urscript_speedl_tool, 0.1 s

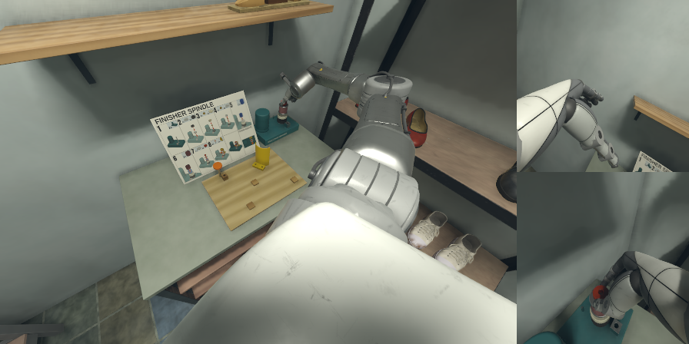R 139 500 893, -44 84 32, 59 0 81, 13, tips 15 30 134, 16 72 135, 7 47 70, -11 44 62. L -425 113 109, 8 43 90, 95 23 -20, 104, tips 9 10 133, 25 -112 135, 6 -113 135, -11 -113 131. Base. Head -53 50. Camera 675, 0 77 63, 100 0 0

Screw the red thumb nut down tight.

speedl(in_tool([0.000, 0.004, 0.001, -0.21, -0.01, 0.35]), a=5) # right
rq_move(255) # right
set_thumb([-0.010, 0.000, 0.000]) # right
set_index([0.000, 0.000, 0.000]) # right
set_middle([0.000, 0.010, 0.000]) # right
set_ring([0.000, 0.000, 0.000]) # right
speedl(in_tool([0.000, 0.000, 0.000, 0.00, 0.00, 0.00]), a=5) # left
rq_move(0) # left
set_thumb([0.000, 0.000, 0.000]) # left
set_index([0.000, 0.000, 0.000]) # left
set_middle([0.000, 0.000, 0.000]) # left
set_ring([0.000, 0.000, 0.000]) # left
set_base([0.000, 0.000, 0.00])
set_head([0.00, 0.00])
